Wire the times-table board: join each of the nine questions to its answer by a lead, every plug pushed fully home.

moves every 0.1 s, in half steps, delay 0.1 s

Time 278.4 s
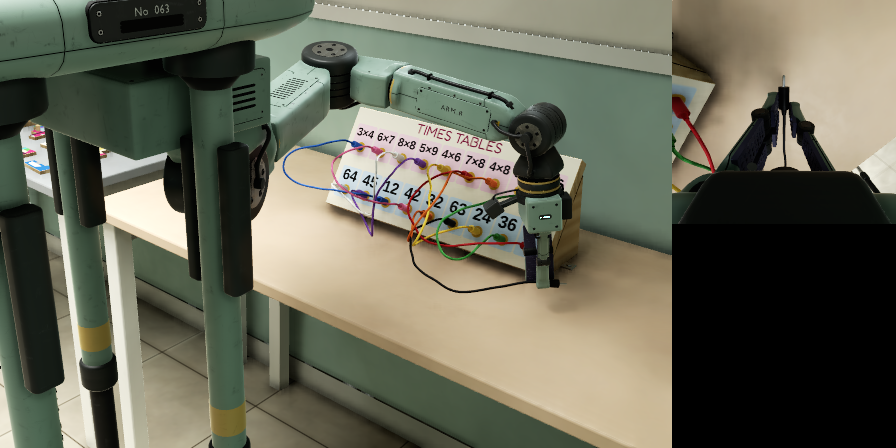C524 R587639522514599500499500400013e500573569

R435410477497466520500e484440489
R433408498496466521500e472450496
R437410526494466522500e468482507
R445416553493466520500e461492512
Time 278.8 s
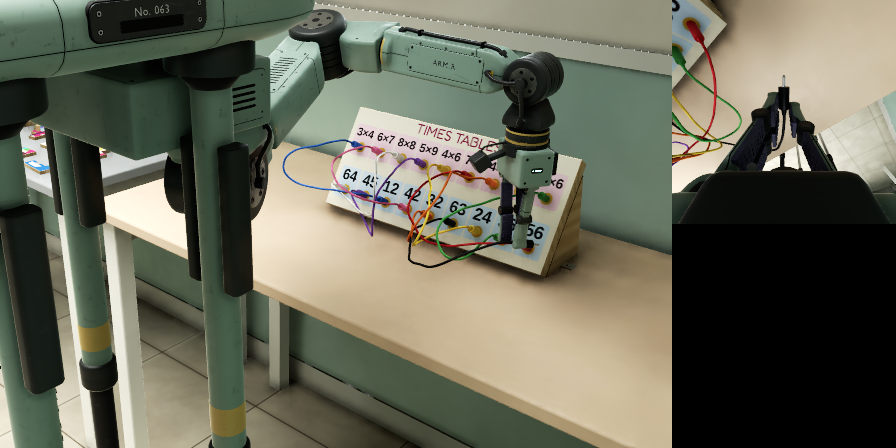C524 R573620520501600500524500403013e496560567

R463430576493464520500
R486448594492464519500
R509468604492466519500e500492497
R529488609491466517500e521492491
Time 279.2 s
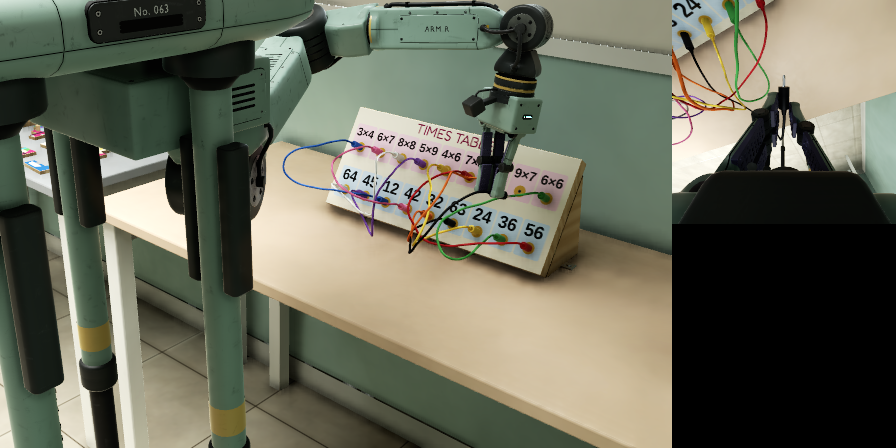C524 R567606536489599493548499412013e489558569

R541502609492466516500e540504487
R546514606491466515500e554522489
R548530595490466513500e561534488
R543550573492472509500e559542488
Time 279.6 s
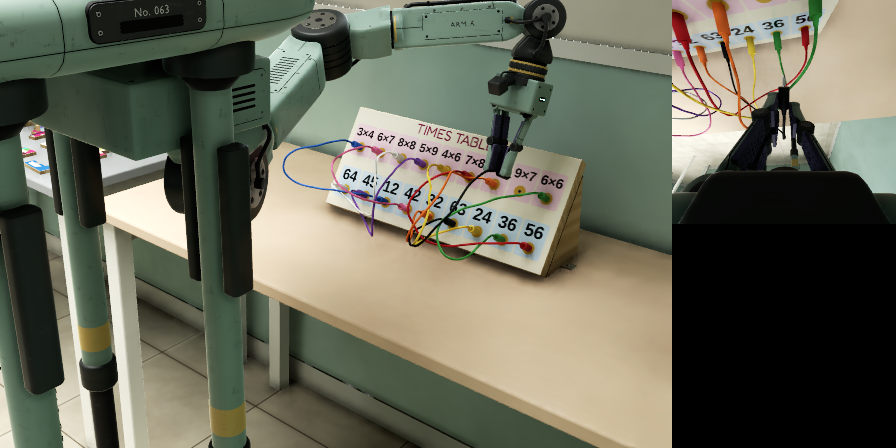C524 R575607559480596480569499427013e497560566

R537552552495480506500e550538487
R530540535
R520522523
hold
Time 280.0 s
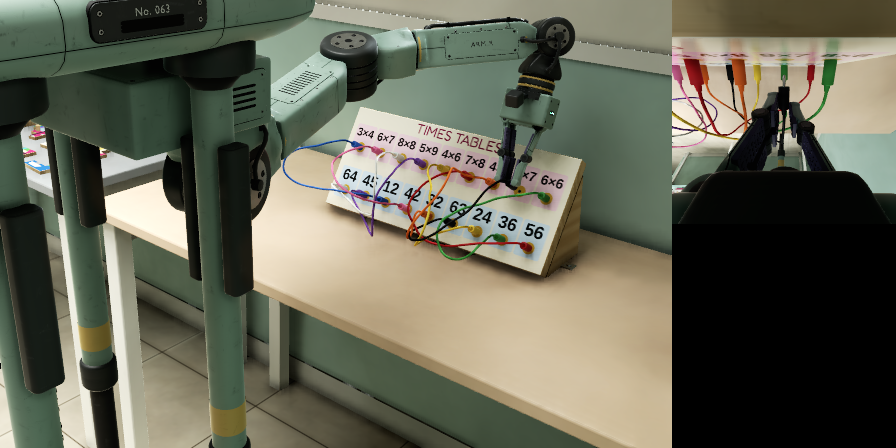C524 R583616569478594474577500436013e508568563

hold
hold
hold
hold
R504504505500498500500
